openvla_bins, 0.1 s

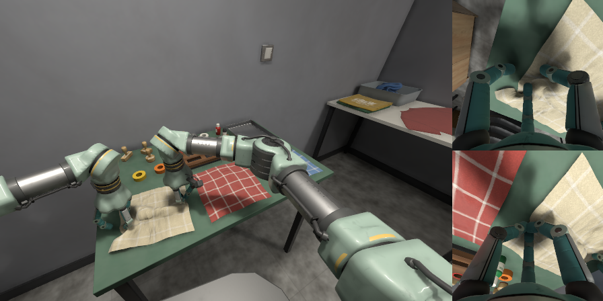R -152 168 633, 4 80 59, -88 31 -36, 0, tips 0 -6 146, 6 1 141, -7 7 147. L -339 231 570, -8 86 51, 2 -51 86, 41, tips 0 32 146, 28 -16 147, -19 -11 147. Base. Head -19 35. Camera 533, 0 -82 -57

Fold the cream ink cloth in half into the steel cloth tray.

128 128 128 128 128 128 48 128 128 128 128 128 128 128 128 128 128 129 128 127 128 128 76 128 128 128 128 128 128 128 128 128 128 128 128 128 128
